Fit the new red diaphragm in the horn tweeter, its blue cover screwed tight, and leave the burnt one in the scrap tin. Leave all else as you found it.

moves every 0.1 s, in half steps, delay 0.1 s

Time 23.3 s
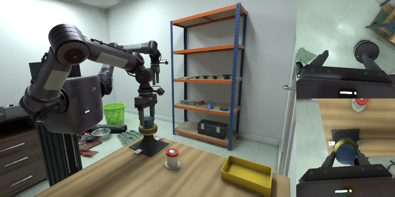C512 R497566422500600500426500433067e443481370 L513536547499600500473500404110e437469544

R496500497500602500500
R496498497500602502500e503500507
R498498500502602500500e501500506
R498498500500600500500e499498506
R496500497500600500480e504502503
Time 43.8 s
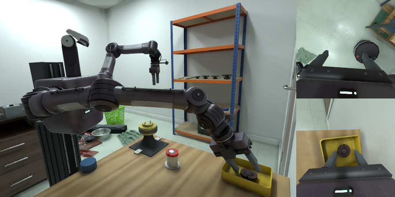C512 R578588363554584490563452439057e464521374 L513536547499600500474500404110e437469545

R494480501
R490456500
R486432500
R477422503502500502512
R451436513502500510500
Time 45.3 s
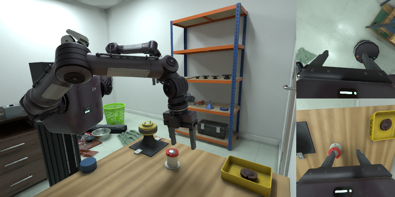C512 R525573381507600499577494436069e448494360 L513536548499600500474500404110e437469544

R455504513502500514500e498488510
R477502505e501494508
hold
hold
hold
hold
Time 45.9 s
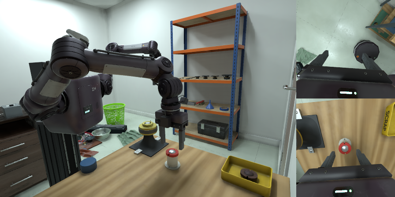C512 R519574383500600500577500436069e447492361 L513536547499600500473500404110e437469544

hold
hold
R500500500
hold
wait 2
R498516502502502500494
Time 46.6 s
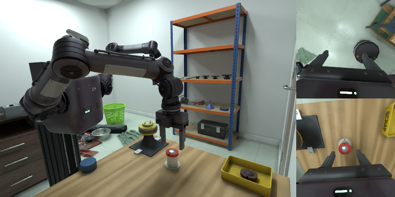C512 R519574383500600500577500436069e447492361 L513536547499600500473500404110e437469545

R497532506
R497534504500502500500
R498526502
R496516499
R498508500
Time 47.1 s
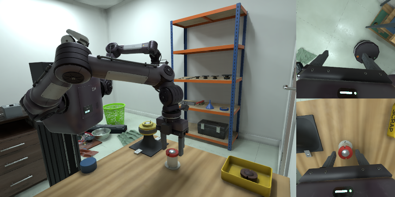C512 R519582384500600500576500435063e449496360 L513536547499600500473500404110e437469545

R498502500
hold
R496498499500500500479
hold
hold
R498500498
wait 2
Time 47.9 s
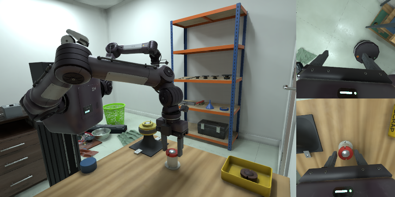C512 R519582384500600500576500435049e449496360 L513536547499600500474500404110e437469545

hold
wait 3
R496482499
R496460501
R495440505
R490428513e488460526
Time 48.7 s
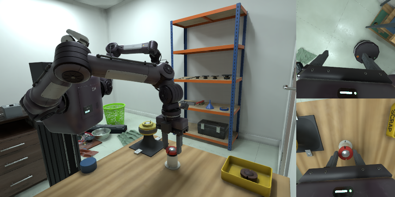C512 R519577384500600500576500435047e448492361 L513536547499600500473500404110e437469545

R482416524e478446537
R474414534e473440542
R463436555e475454531
R452464576e479466521
R446486585e483476518
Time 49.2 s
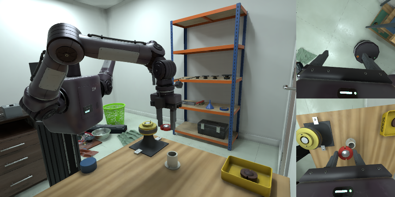C512 R513557395500600500576500435047e440479369 L513536548499600500474500404110e437469545

R446496587e490486515
R449500583
R452500577
R460504563
R469512544
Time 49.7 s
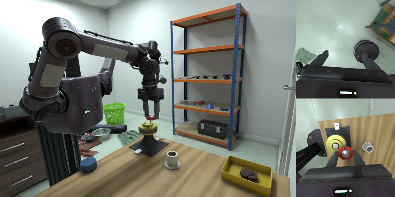C512 R499556418500600500576500435047e439476372 L513536548499600500474500404110e437469544

R482520524
R493524507
R498516500
hold
hold
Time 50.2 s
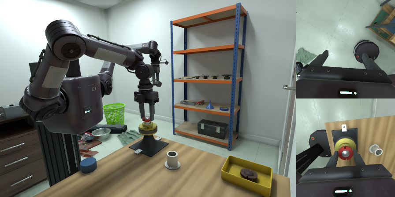C512 R497561422500600500576500435047e441478371 L513536547499600500473500404110e437469544

hold
R496502499
R498506500
R498508500
R498508500
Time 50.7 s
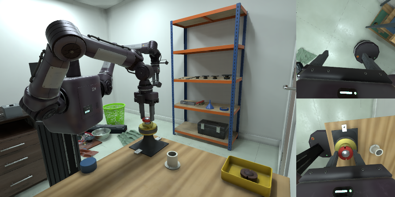C512 R496562423500600500576500435047e441479371 L513536547499600500473500404110e437469544

R496508497
R496508497
R498508498
R498508500
R496506499
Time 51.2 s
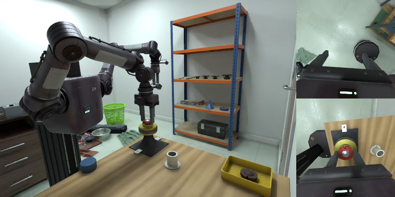C512 R497564423500600500576500435047e442480371 L513536547499600500474500404110e437469544

hold
hold
R496502499500500500515
R496500499
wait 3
R498498498
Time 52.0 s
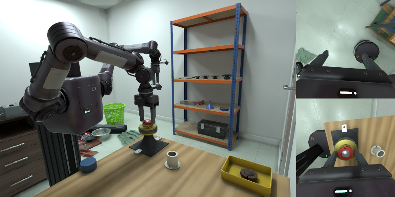C512 R496565423500600500576500435062e442480371 L513536547499600500473500404110e437469544

hold
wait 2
R496496499 L496496497
R496490499e501490504 L496488497e506490499
R498478498e501478504 L498476500e506478499
R498468498e504468503 L498466500e506468499
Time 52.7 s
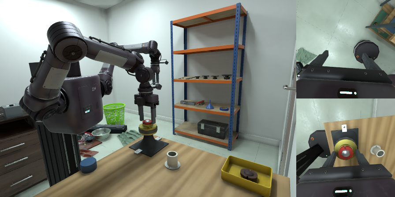C512 R496564423500600500576500435062e442479371 L513535547499600500474500404110e437468544

R498458500e504462503 L496458499e507460497
R496450499e501458504 L496450497e507456493
R496448499e499456504 L496448497e507456491
R498454498e501460504 L498454498e507458495
R498458498e504460503 L498458500e506460499
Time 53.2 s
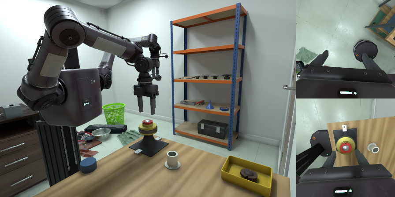C512 R496552423500600500576500435062e441468371 L513523547499600500473500404110e437458543

R498460500e504460503 L498458500e506460499
R498458500e504460503 L496458499e506460499
R496456497e502460502 L496456497e507458497
R496460497e504460503 L496458497e506460499
R498460498e504460503 L496458497e506460499
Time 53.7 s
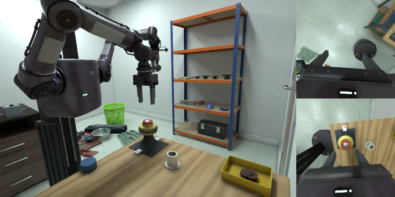C512 R497541423500600500576500435062e441457371 L513511547499600500474500404110e437446543

R498458500e503460505 L498458500e506460499
R496458499e504460503 L498458500e507460497
R496458499e504460503 L496458499e506460499
R496458497e504460503 L496456497e506460499
R498458498e504460503 L496456497e507460497
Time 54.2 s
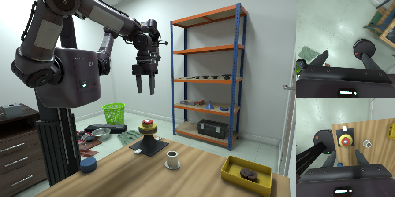C512 R496528423500600500576500435062e441443371 L513499548499600500474500404110e437432543

R498460498e504462503 L496458497e506460499
R496460499e504460503 L496458497e506460499
R496460499e504460503 L496460499e506460499
R496464497e506462503 L496464499e506462503
R496474497e508470501 L496474497e507470507
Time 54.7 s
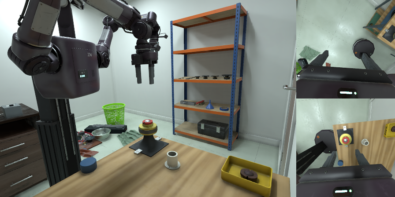C512 R497517423500600500576500435062e441432371 L513488548499600500474500404110e437421544

R498486500e506484501 L498486498e508484503
R498496500
hold
hold
hold
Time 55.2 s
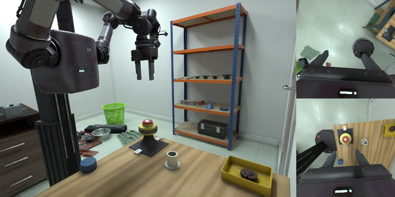C512 R497515423500600500576500435062e442430371 L513486548499600500473500404110e437419545

R483512491500496500523
R471528481500492500500
R458544471500486500500
R447556463500482500500
R440564458500480500500
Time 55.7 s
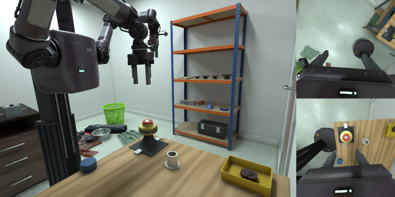C512 R491521419500600500580500440062e441432365 L513486548499600500473500404110e437419544

R436568458500480500500
R434570457502480500500
R434570457500480500500e484524457
R436570458500480500500e485524463
R436570458500480498500e485528463
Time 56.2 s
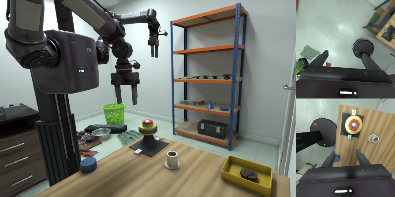C512 R473542407500600500591500458082e435440349 L513486547499600500473500404110e437419545

R436570458500478500500e487546453
R436570458500478500500e487572441
R436570458500480500500e480594432
R436570458500480500500e469598437
R436570456500480500500e454598444
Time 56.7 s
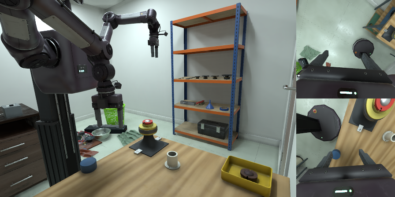C512 R456562396500600501597500477085e430460333 L513486547499600500474500404110e437419544

R436570458498480500500e443590449
R439564460498482500500e437576460
R449556466500484500500e436560470
R462542474500488500500e441550479
R474526484500492500500e457536487
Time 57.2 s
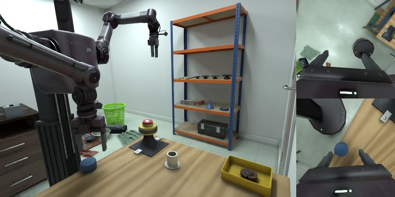C512 R440580385500600501600500494085e413480323 L513486547499600500473500404110e437419545

R487512492
hold
hold
hold
hold
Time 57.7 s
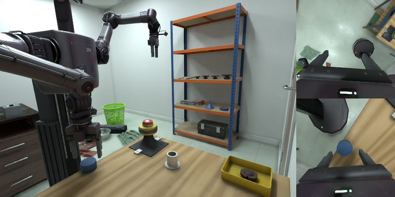C512 R438582383500600501600500497085e410482322 L513486547499600500473500404110e437419544

hold
R495512503 L496498499
R493526505498500498487
R493536505e510524502
R495540503500500500500e504532503
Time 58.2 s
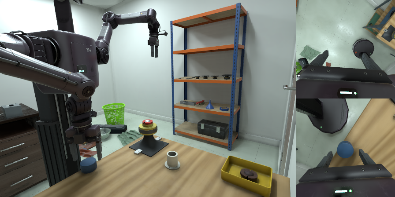C512 R438586384500600500600500497085e411483323 L513486547499600500474500404110e437419544

R498534502
R498524500
R498514500
R498506500
R498502500
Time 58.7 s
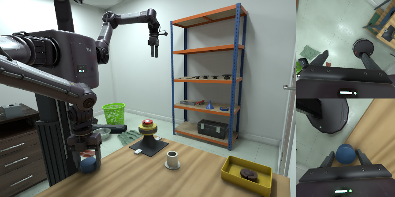C512 R437593385500600500600500497072e412489323 L513486547499600500473500404110e437419544

R498500500
hold
R498498500500500500474
hold
hold
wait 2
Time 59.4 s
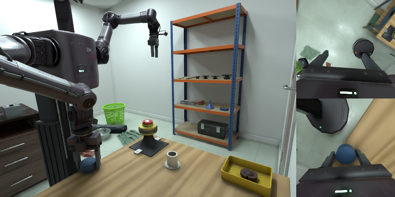C512 R437593385500600500600500497059e412489323 L513486547499600500473500404110e437419544

hold
hold
hold
R500480500
R504460503500498500500
R522446516500492500500
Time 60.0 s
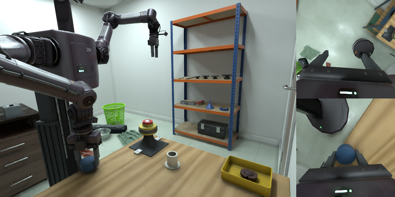C512 R438589385500600500600500497059e412487323 L513486547499600500473500404110e437419544

R542438529500484500500
R557434537500478500500
R562432542500476500500
R564434544500476500500e577446538
R564434544500476500500e574422546
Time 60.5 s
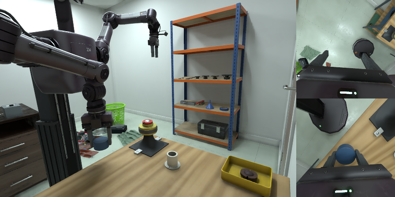C512 R453571395500600500599500517059e430478330 L513486547499600500473500404110e437419544

R564436542500476500500e563418552
R566438543500476500500e552422555
R572448546500476498500e549438560
R576460548500474498500
R579474553500474500500
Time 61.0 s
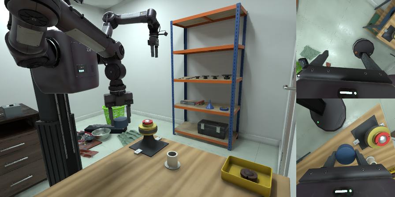C512 R471557406500600500593500537059e442461342 L513486548499600500474500404110e437419545

R581486553500476500500
R579494551502478498500
R572498546502480498500
R555506535500484498500
R537516524500488498500
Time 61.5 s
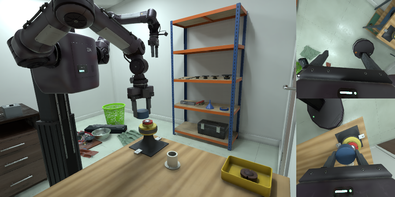C512 R492555420500600500583500556059e455459360 L513486548499600500474500404110e437419545

R519522511
R504524503
R498516498
hold
hold
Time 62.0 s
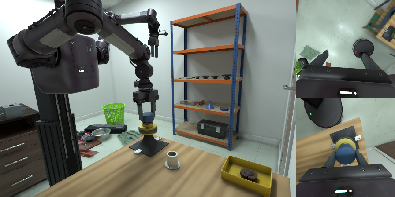C512 R496560423500600500581499559059e459462365 L513486547499600500473500404110e437419545

hold
R496500499
R496506499
R496510499
R498508498
R498508498
R498508500
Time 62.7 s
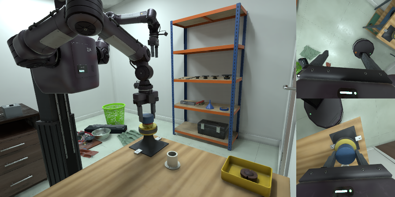C512 R496562423500600500581500559059e459463365 L513486547499600500474500404110e437419545

R498508500
R498508500
R496510497
R496508497
R498506500
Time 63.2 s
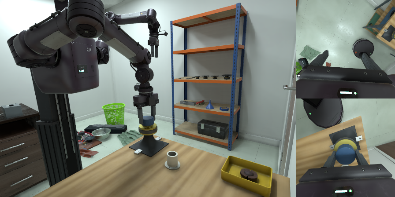C512 R496565423500600500581500559059e460464366 L513486548499600500474500404110e437419545

hold
R498500498500500500500
hold
hold
hold
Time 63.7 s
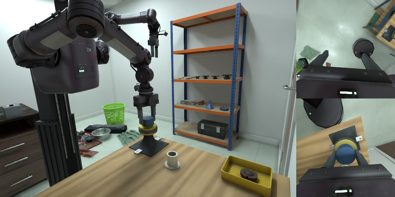C512 R496565423500600500581500559059e460464366 L513486548499600500473500404110e437419545

hold
hold
R498500500500508500500
R498500500500546498500
R498500500500586498500
R498500500500604500500e503524494
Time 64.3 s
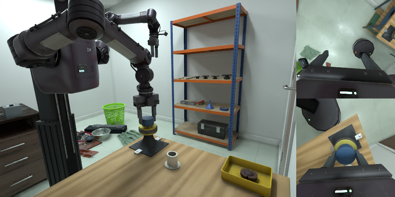C512 R496565423500600500592500538059e460465365 L513486547499600500473500404110e437419545

R496500499502608500500e502510500
R496500499500608498500e502502502
R496500499500608500500e501498504
R496500499500608498500e502504502
R496500499500608498500e501498504
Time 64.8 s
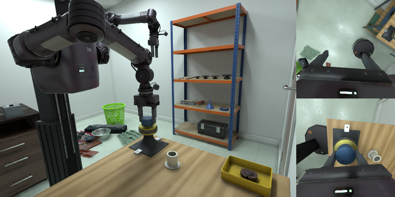C512 R496565423500600500574500433059e460468364 L513486548499600500473500404110e437419545

R496500499500610500500
R496500499500610500500e502504502
R496500501500608498500e502502502
R496500501500608500500e502500502
R496500501502608500500e502502502
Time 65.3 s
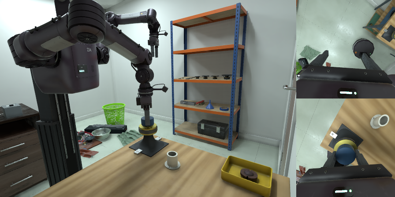C512 R497565423500600499480499402059e460468365 L513486547499600500474500404110e437419545

R496500501502608500500e501498504
R496500501502610500500e502504502
R496500501502608500500e501498504
R496500501502608500500
R496500501502608498500e501500504
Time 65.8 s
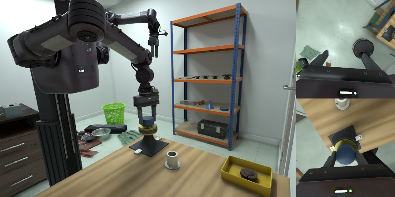C512 R496565422500600499410499457059e460467365 L513486547499600500473500404110e437419545

R496500501502608498500
R496500501502608498500e502506502
R496500501502610498500e502506502
R496500501500610498500e502504502
R498500502500608498500e502504502
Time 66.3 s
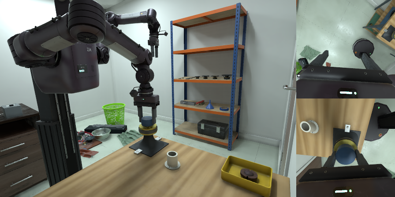C512 R496565422499600500423500564059e460468364 L513486547499600500473500404110e437419545

R498500502500608498514
R498500502500608498508e502504502
R498500502500600498500
R498500502500564498500e502504502
hold
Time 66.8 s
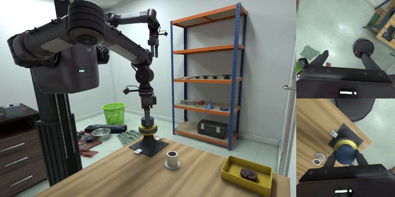C512 R496566423500600500501500600067e460470364 L513486547499600500473500404110e437419545

hold
hold
hold
hold
hold
